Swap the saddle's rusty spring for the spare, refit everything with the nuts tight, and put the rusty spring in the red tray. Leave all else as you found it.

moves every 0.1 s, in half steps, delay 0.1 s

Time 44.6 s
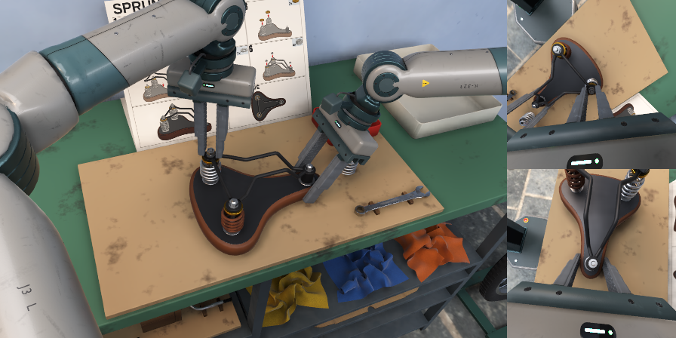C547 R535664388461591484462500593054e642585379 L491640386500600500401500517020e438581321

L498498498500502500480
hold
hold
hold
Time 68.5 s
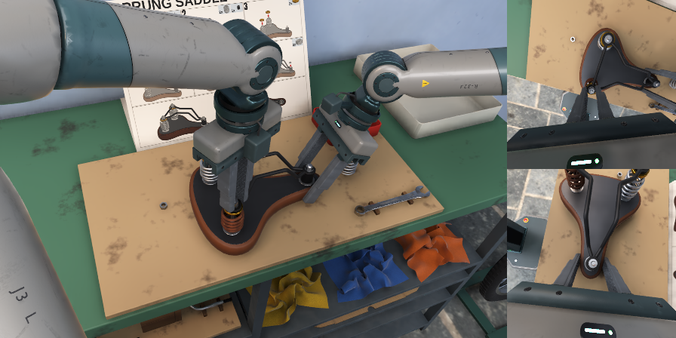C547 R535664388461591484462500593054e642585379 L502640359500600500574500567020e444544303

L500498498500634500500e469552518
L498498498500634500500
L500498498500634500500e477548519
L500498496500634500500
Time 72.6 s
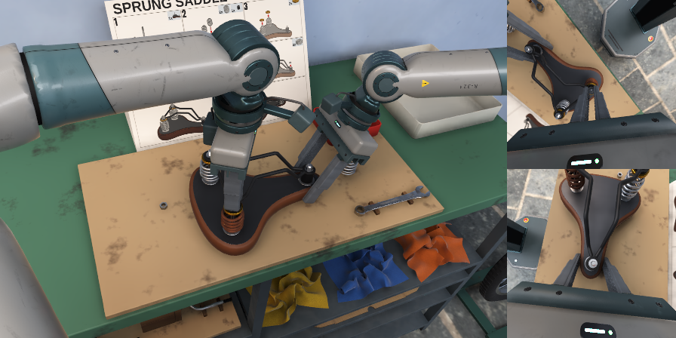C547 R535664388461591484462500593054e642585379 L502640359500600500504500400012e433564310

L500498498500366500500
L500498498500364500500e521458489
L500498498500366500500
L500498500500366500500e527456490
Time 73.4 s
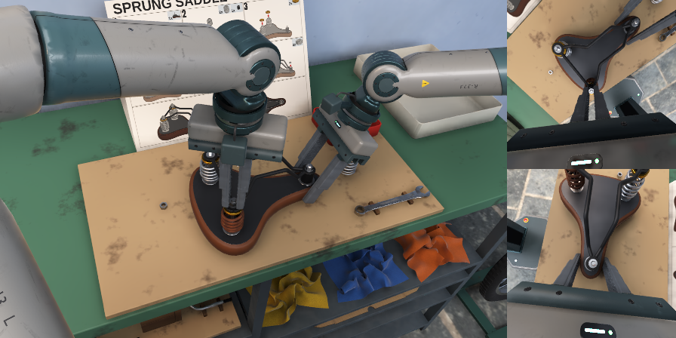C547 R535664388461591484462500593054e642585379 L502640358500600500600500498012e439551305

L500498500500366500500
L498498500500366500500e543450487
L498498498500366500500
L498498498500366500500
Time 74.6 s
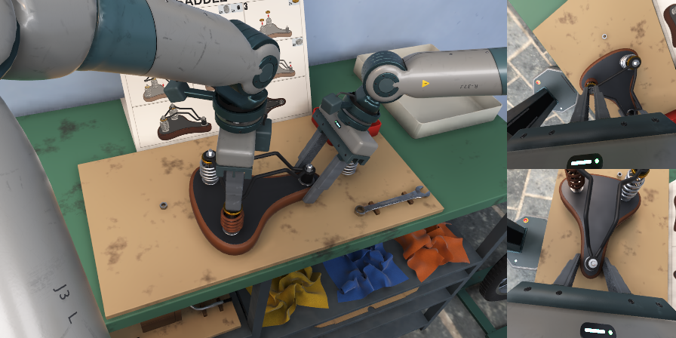C547 R535664388461591484463500593054e642585379 L502640359500600500505500600012e454534300

hold
hold
L500498496500518500500e481522511
L500498496500558500500e455546519
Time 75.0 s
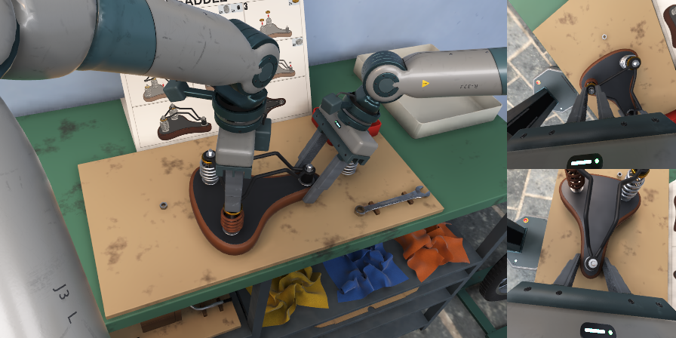C547 R535664388461591484462500593054e642585379 L502640359500600500504500600020e454534300

L498498498500598500500
L498498498502624500500
L498498498502632500500e455560521
L500500498500634500500
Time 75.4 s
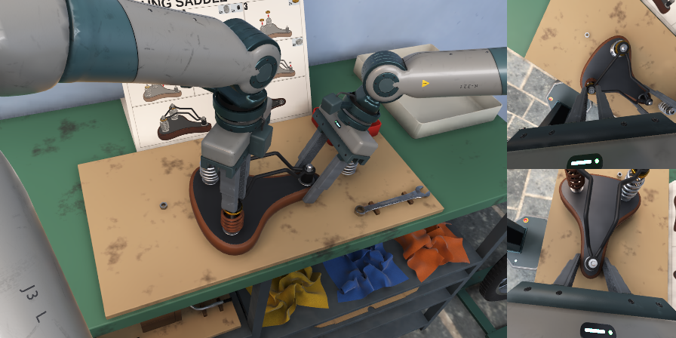C547 R535664388461591484462500593054e642585379 L502640359500600500550500587020e445542302

L500500498500634500500e467554520
L500498498500634500500
L498498498500634500500
L498498496500634500500e477550519
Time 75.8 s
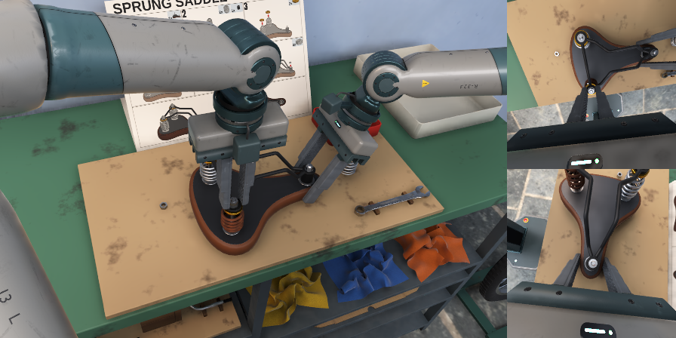C547 R535664388461591484462500593054e642585379 L502640359500600500597500525020e439551305

L498500498500634500500
L500498498500634500500e483544515
L500500496500634500500
L500498496500634500500e487542515
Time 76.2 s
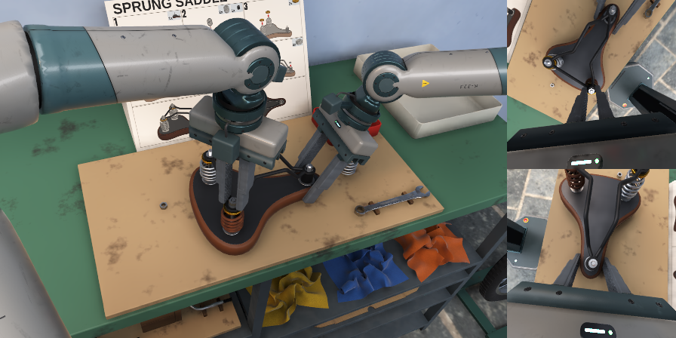C547 R535664388461591484462500593054e642585379 L502640359500600500585500447020e435559308

L498498496500634500500
L500498498502634500500
L500500498502634500500e491542515
L498500498500636500500
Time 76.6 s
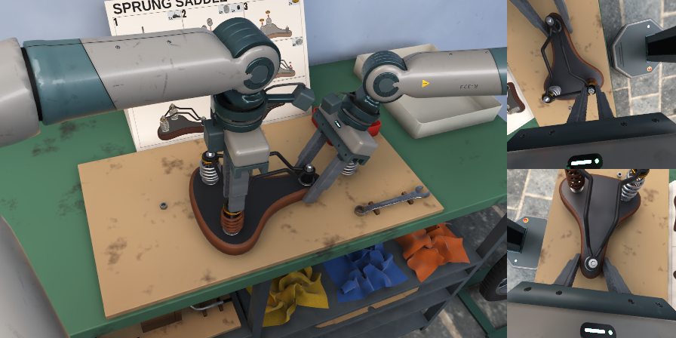C547 R535664388461591484462500593054e642585379 L502640359500600500521500402020e432566310

L498500498500636500500e495536514
L498498498500634500500
L500498498500634500500e495530510
L500498496500632500500e497522508
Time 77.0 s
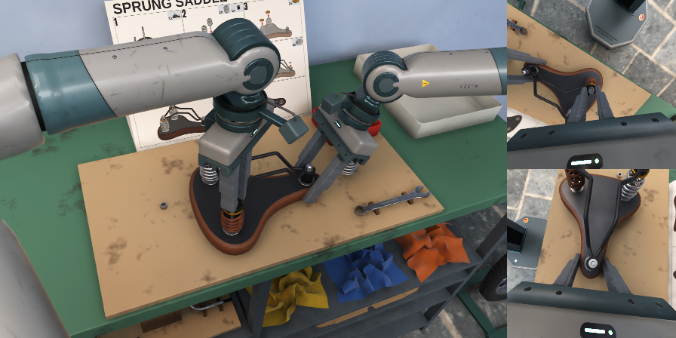C547 R535664388461591484462500593054e642585379 L502640359500600500444500417020e431573312

L500500498500630500500
L500498498500630500500e497524508
L500500498500632500500
L498498498500634498500
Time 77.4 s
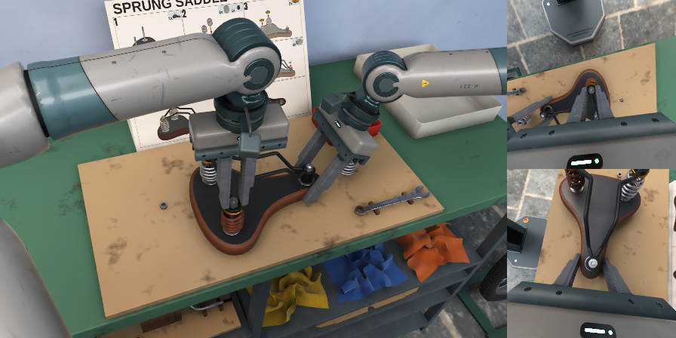C547 R535664388461591484462500593054e642585379 L502640359500600500402500481020e430577314

L498498496500622498500e495532508
L498500496500582500500
hold
hold
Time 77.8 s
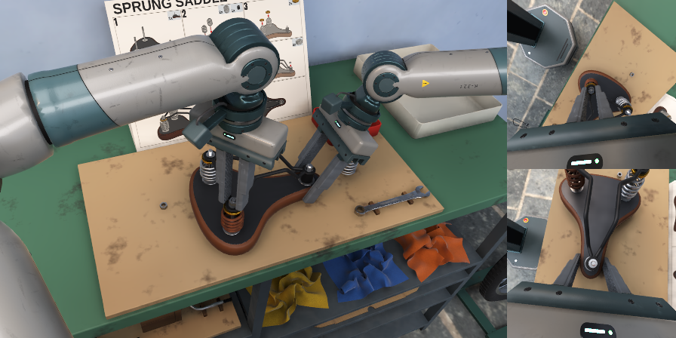C547 R535664388461591484462500593054e642585379 L502640359500600500413500550020e430581315

L500498498500502500480
hold
hold
hold
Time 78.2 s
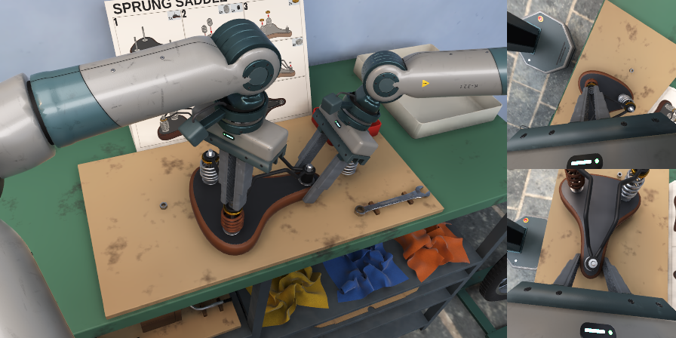C547 R535664388461591484462500593054e642585379 L502640359500600500416500554012e430581315

L500498498502486498500
L500498498502446498500
L500498498500406500500e500480494
L500498498500378500500
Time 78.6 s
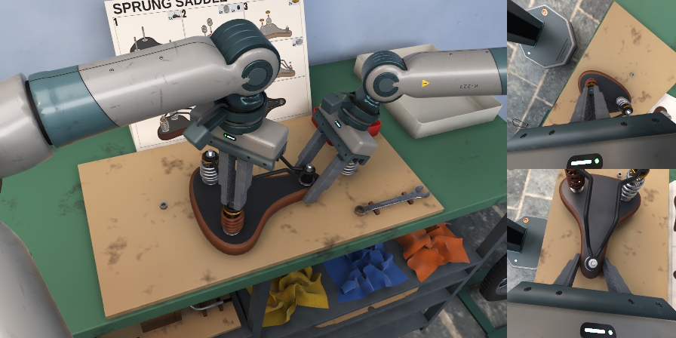C547 R535664388461591484462500593054e642585379 L502640359500600500408500539012e430581315

L500498498500368500500
L500498498500366500500e505468490
L498498498500366500500
L498498498500366500500
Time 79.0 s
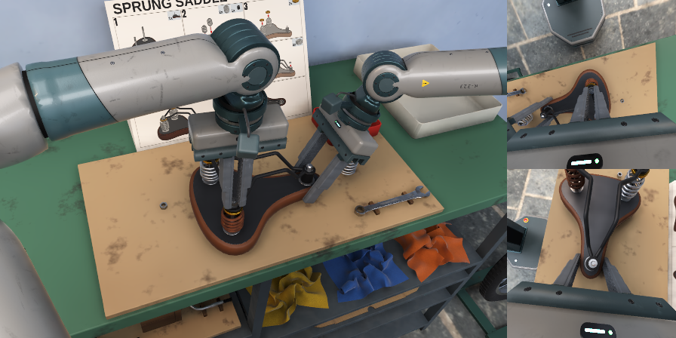C547 R535664388461591484462500593054e642585379 L502640359500600500407500463012e430576313

L498498498500366500500e509466491
L498498498500366502500
L498498498500364502500
L500498498500364502500e513462491
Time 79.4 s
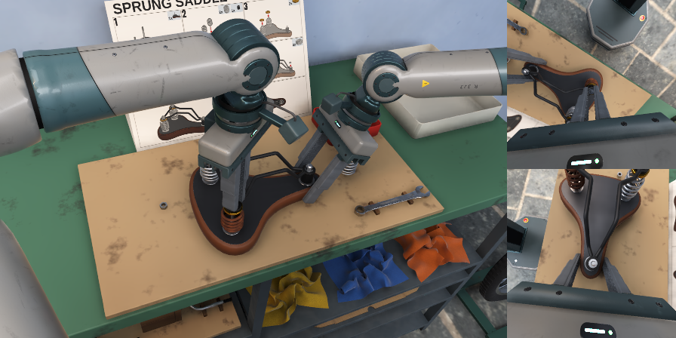C547 R535664388461591484462500593054e642585379 L502640359500600500462500408012e431570311

L498498498500366502500
L498498498500366500500e517458489
L498498498500366500500
L498498498500364500500
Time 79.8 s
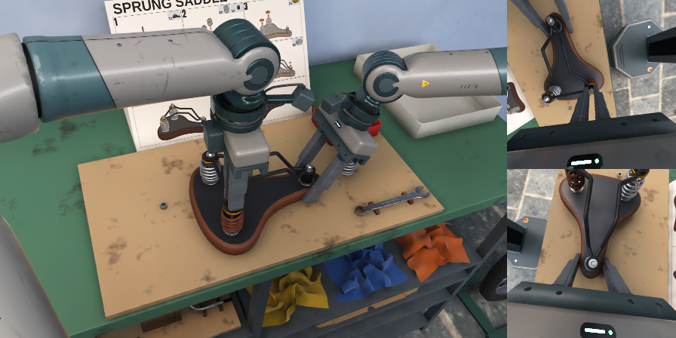C547 R535664388461591484462500593054e642585379 L502640359500600500541500409012e433563309

L498498498500366500500e521458489
L500498498500366500500
L500498498500366502500
L500496498500366500500e529454488
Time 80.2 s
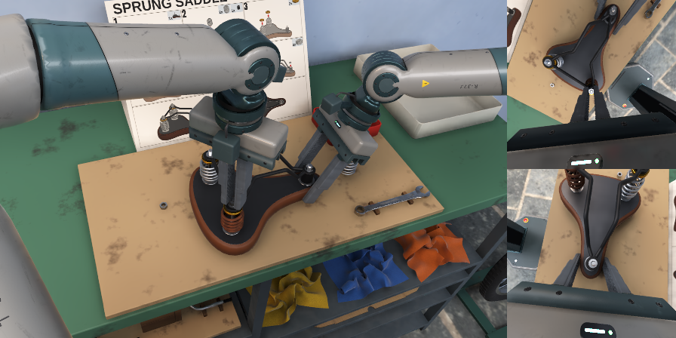C547 R535664388461591484462500593054e642585379 L502640359500600500594500466012e436555307

L500496496500366500500
L500496496500366500500e535450486
L500496496500364500500
L500496498500364500500e543450487
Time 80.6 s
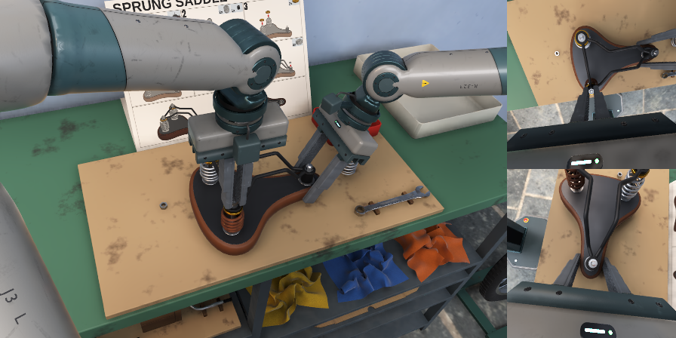C547 R535664388461591484462500593054e642585379 L502640359500600500590500544012e441547304

L500496498500366500500
L500496498500366500500e551450485
L498496498500378500500
L498496498500418500500
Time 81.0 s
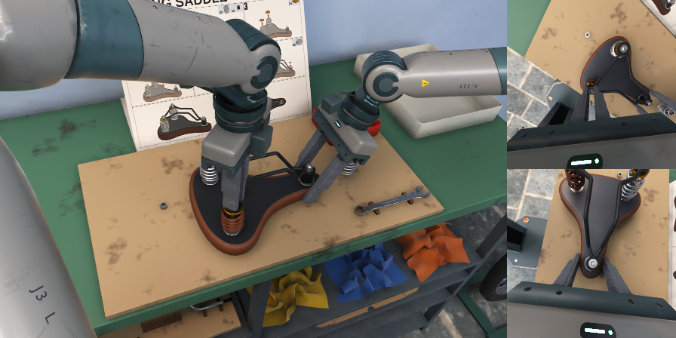C547 R535664388461591484462500593054e642585379 L502640359500600500530500595012e449538301

hold
hold
hold
hold
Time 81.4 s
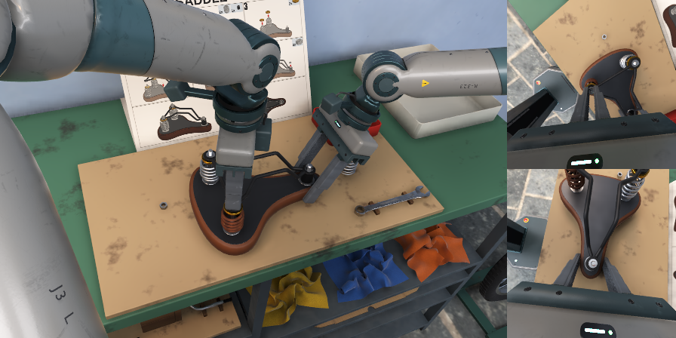C547 R535664388461591484462500593054e642585379 L502640359500600500505500600012e453534300

L500496498500500500510
L500498498500500500508
hold
hold
L498500496500514500500e485516509
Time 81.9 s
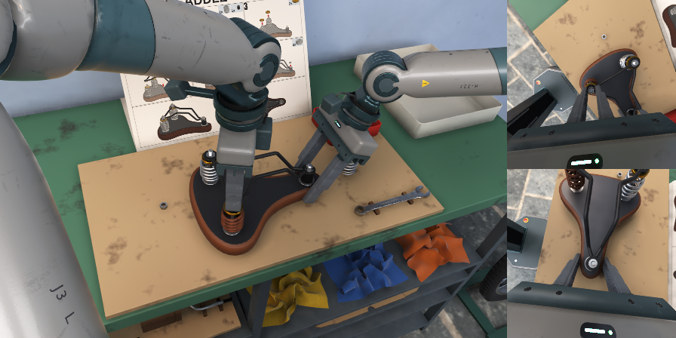C547 R535664388461591484462500593054e642585379 L502639359500600500505500600020e453534300

L498498496500554500500e459542517
L498498496500594500500
L498500498500622500500
L498500498500632500500e455560521
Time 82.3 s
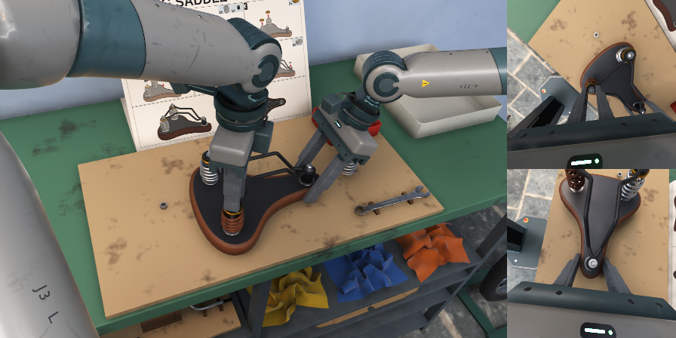C547 R535664388461591484462500593054e642585379 L502639359500600500530500595020e448539302

L500500498500634500500
L500498498500634500500
L500498498500634500500e469552520
L498498498500634500500
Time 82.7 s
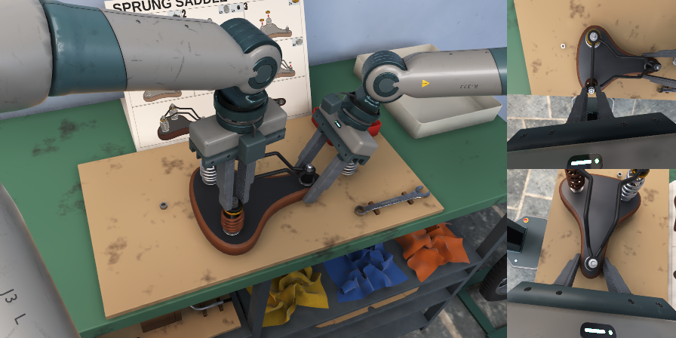C547 R535664388461591484462500593054e642585379 L502640359500600500589500545020e440549305

L498500496500634500500e477548517
L498500496500634500500
L498500498500634500500e481546515
L500498498500634500500
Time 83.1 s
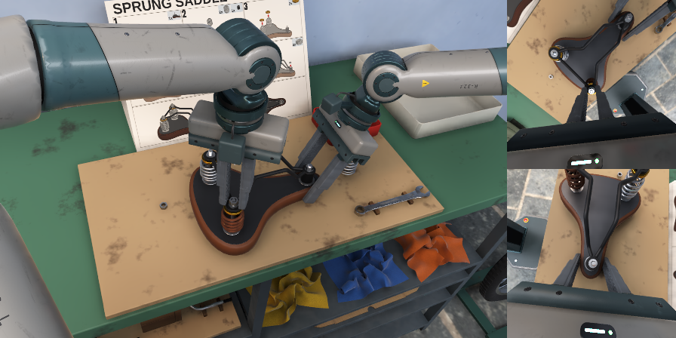C547 R535664388461591484462500593054e642585379 L502640359500600500594500467020e436557307

L500498498500634500500
L500500496500634500500e487544515
L498500498500634500500
L498500498500634500500e489540513
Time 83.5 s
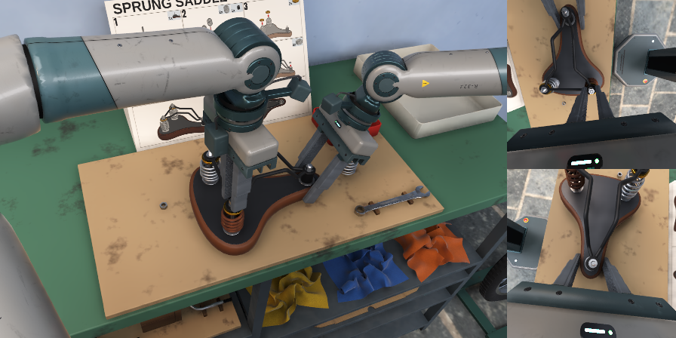C547 R535664388461591484462500593054e642585379 L502640359500600500542500409020e433565310

L498498498500634500500
L498498496500634500500e491538511
L500498498500636500500
L500500496500634500500e495526508
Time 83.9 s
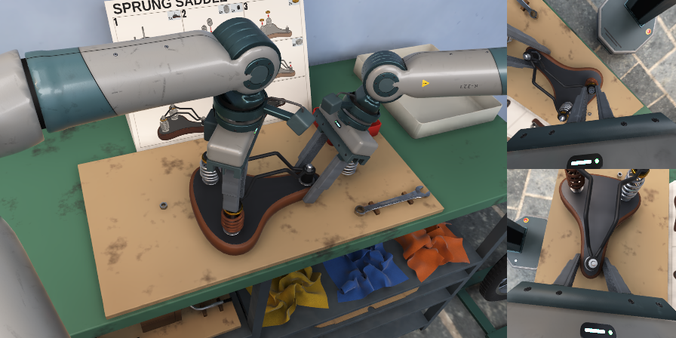C547 R535664388461591484462500593054e642585379 L502640359500600500464500407020e431571312

L500500498500632500500e496520506
L500500498500630500500
L500498498500632498500e495528508
L498498498500632498500
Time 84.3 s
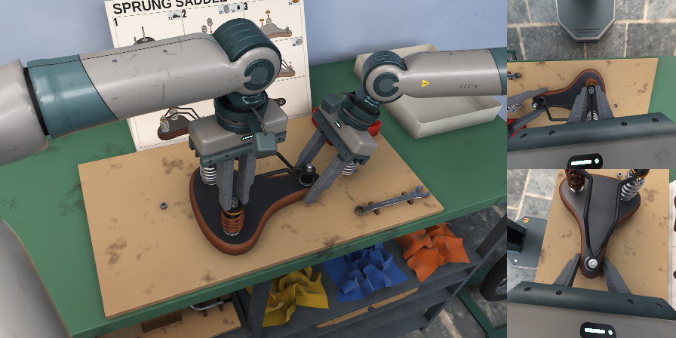C547 R535664388461591484462500593054e642585379 L502640359500600500408499461020e431575313

L498498498500634498500
L498498496502624500500e495530508
L500500496500586500500
hold
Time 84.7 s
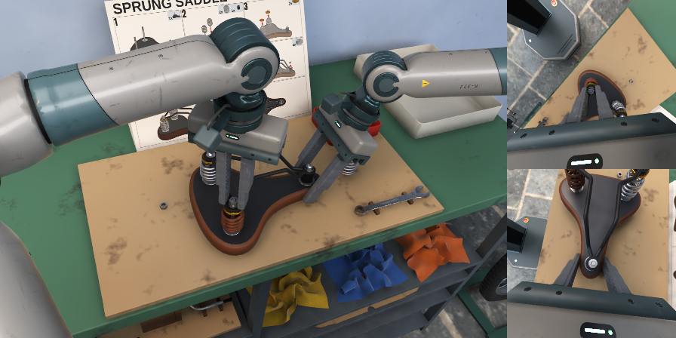C547 R535664388461591484462500593054e642585379 L502640359500600500407500537020e430581315

L500500498500514500500
L500498498500502500480
hold
hold
